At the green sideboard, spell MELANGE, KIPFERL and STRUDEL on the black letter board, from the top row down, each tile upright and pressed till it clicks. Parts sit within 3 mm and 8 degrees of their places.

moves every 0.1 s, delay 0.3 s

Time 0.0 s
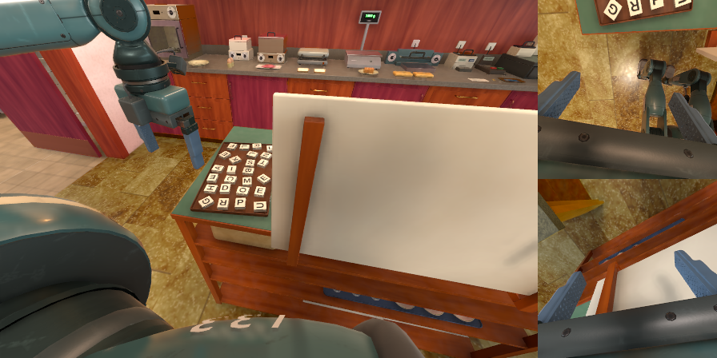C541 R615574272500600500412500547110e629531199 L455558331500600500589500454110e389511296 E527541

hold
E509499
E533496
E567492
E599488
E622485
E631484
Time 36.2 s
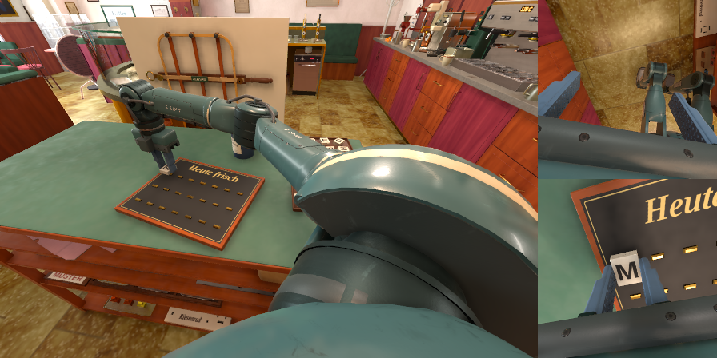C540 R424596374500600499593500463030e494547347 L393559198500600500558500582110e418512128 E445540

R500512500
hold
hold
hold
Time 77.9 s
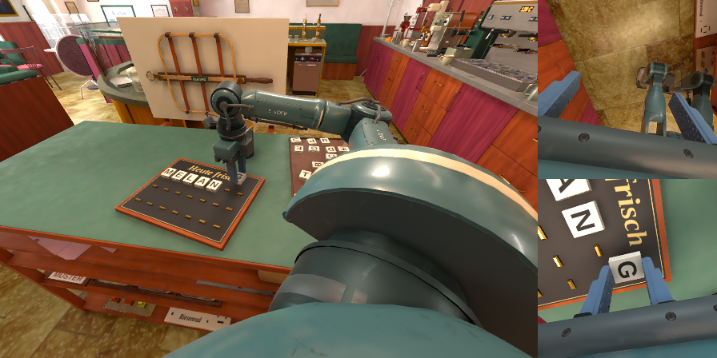C540 R477592360501600501539498592036e553549352 L393559198500600500558500582110e418512128 E445540

hold
R500500500
hold
R500502500
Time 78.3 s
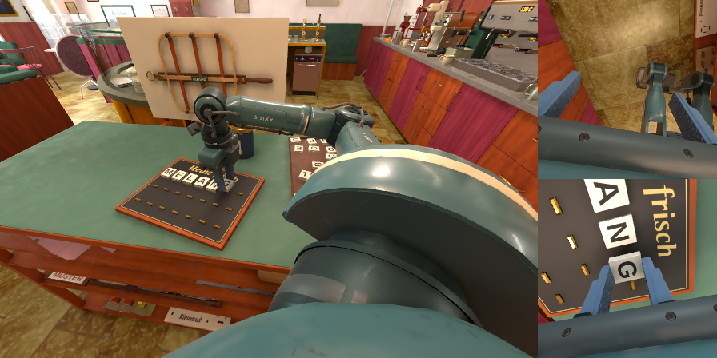C540 R471594356500600501537499593036e545552353 L393559198500600500558500582110e418512128 E445540

R500505500499501500500
R500507500
R500507500
R500509500
R500512500
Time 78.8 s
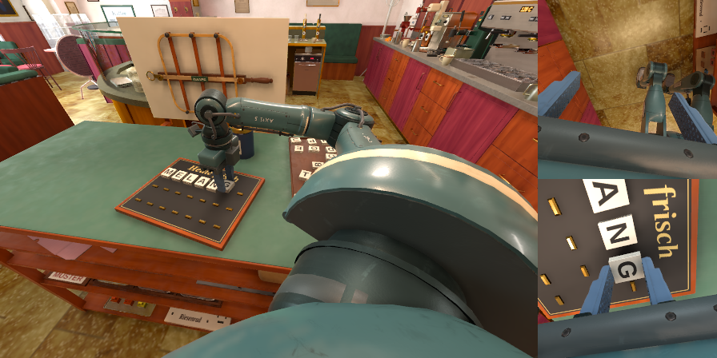C540 R471595356500600500538500593036e545552353 L393559198500600500558500582110e418512128 E445540

R500513500
R500519500
R501521500
hold
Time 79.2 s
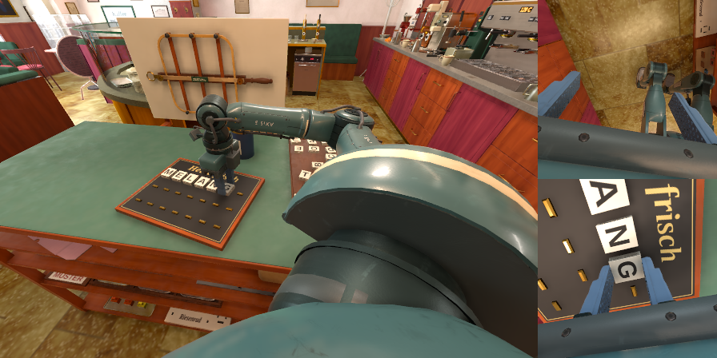C539 R471598356499600501538499593036e545553353 L393559198500600500558500582110e418512128 E445540

hold
R500510500
R500503500498500498510
R500501500
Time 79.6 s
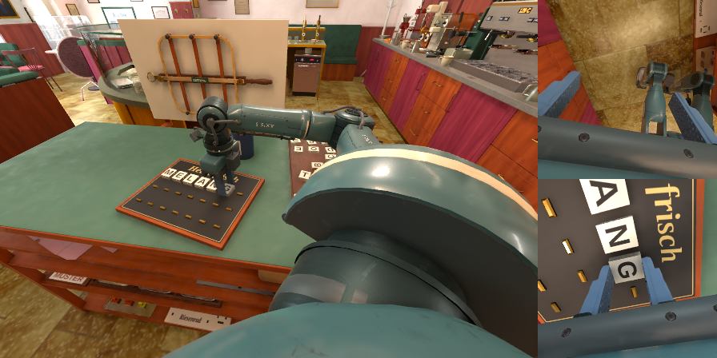C539 R471598356499600502538498593036e546553354 L393560198500600500558500582110e418512129 E445540

R500498500
hold
R500498500
R500492500
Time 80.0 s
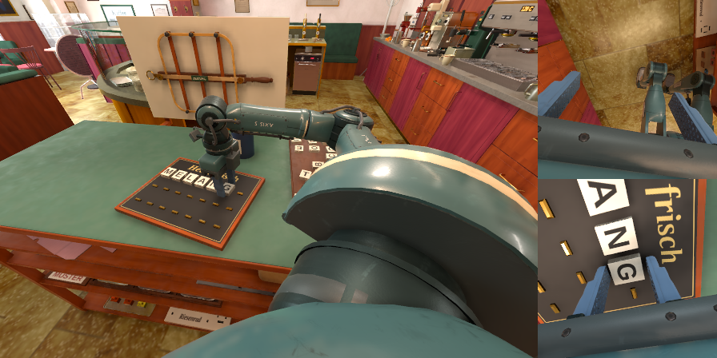C540 R471598356501600501538499593046e545553353 L393559198500600500558500582110e418512128 E445540

R501485500
R506486503500499501500
R515491507500498500500
R528495511499497500500
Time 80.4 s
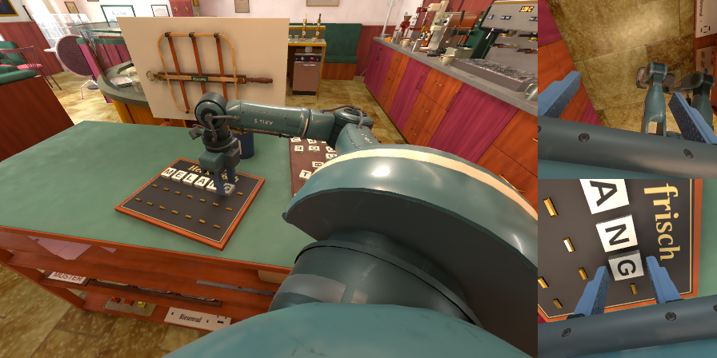C540 R471596356501600500538500593046e545553353 L393559198500600500558500582110e418512128 E445540

R539496515500497500500
R548497519500496500500
R553498522500495500500
R555499523500495500500
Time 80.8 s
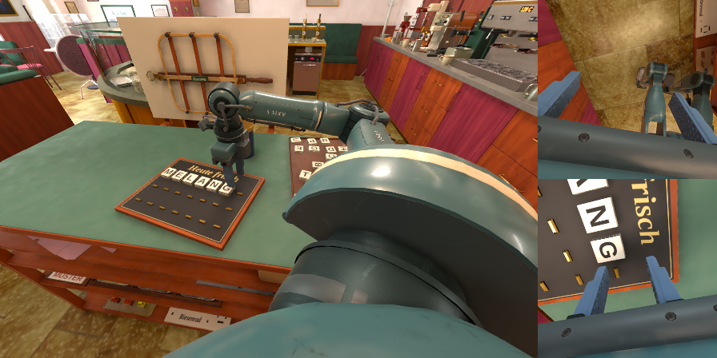C540 R480592359500600500535500594046e552550352 L393559198500600500558500582110e418512128 E445540

R556499523500495500500
R556500523500495500500
R556500523500494500500e529481473
R556500523500494500500
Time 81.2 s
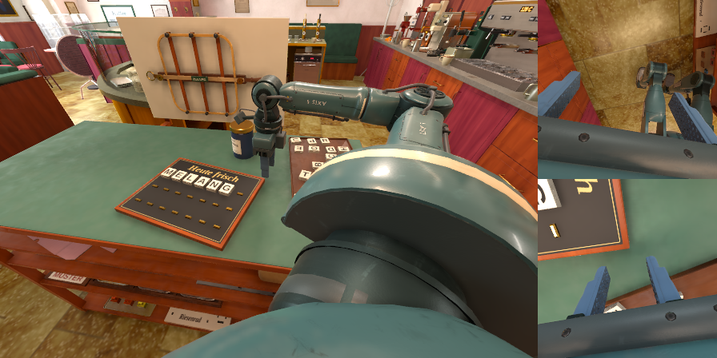C540 R503591369500600500528500596046e572540343 L393559198500600500558500582110e418512128 E445540

R556500523500495500500
R556500523500495499500
R555500523500495499500
R555500523500495500500
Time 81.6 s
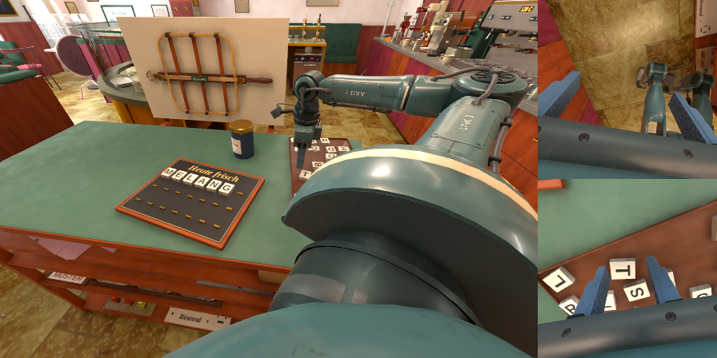C540 R528591378500600500520500598046e585530331 L393559198500600500558500582110e418512128 E445540

R555501523500494500500e506500492
R552503522501495500500e504504496
R546505519501495500500
R535507514
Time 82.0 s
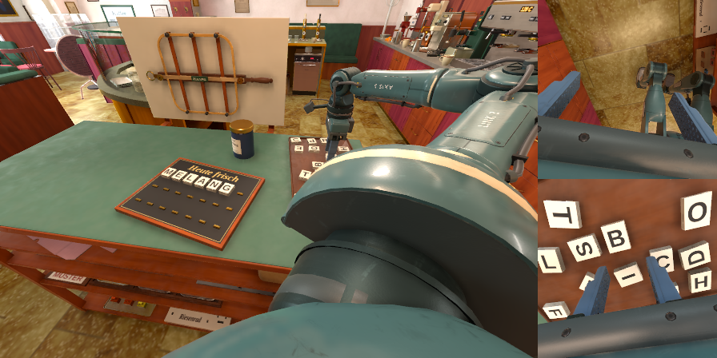C540 R553591388500600499513501599046e589526324 L393559198500600500558500582110e418512128 E445540

R522508509500498499500
R510506505
hold
hold
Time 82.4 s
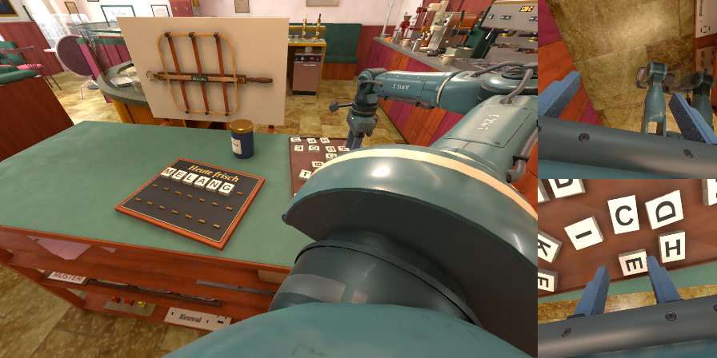C540 R571593395500600500507500600046e590527323 L393559198500600500558500582110e418512128 E445540

hold
R500507501
R500514502
R499516502
R499512501
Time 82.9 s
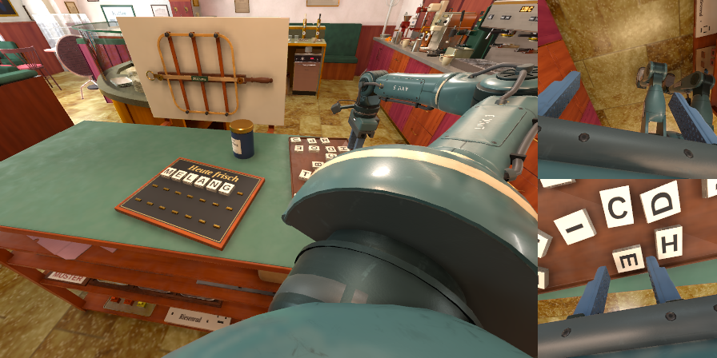C540 R573594396500600500506500600046e590527324 L393559198500600500558500582110e418512128 E445540

R500507500
R500504500500500500481
hold
hold
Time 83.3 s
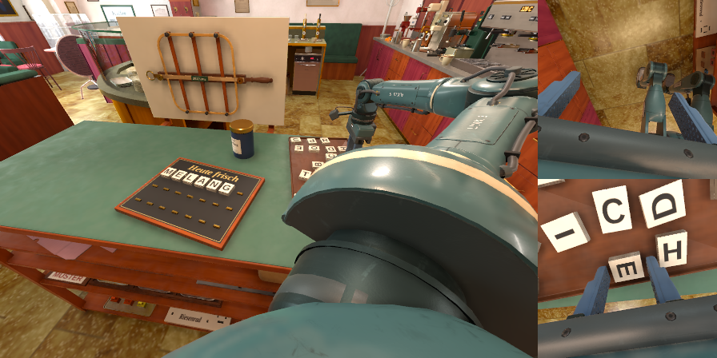C540 R572600397500600500506500600046e589528325 L393559198500600500558500582110e418511128 E445540

hold
R500499499
R500492499
R499484499
